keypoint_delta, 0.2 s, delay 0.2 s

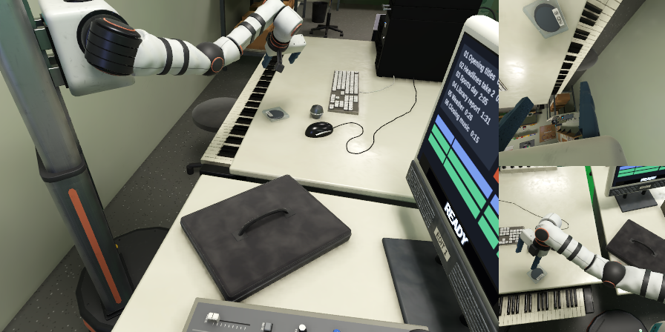R 60 422 1137, -26 79 56, -91 0 -42, 96. Camera 641, 0 61 79, 100 0 0

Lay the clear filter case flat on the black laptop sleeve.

R500540500
